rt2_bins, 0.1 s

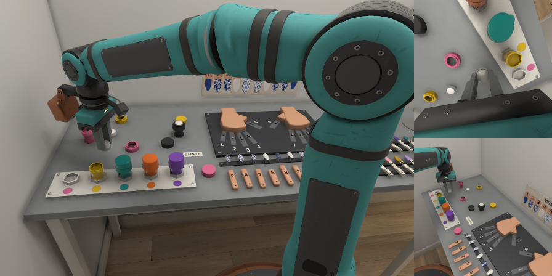R 336 544 75, 0 0 -100, -99 15 0, 24. Camera -226 234 527, 81 3 -59, 8 -100 5

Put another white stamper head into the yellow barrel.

0 115 128 127 128 128 128 207
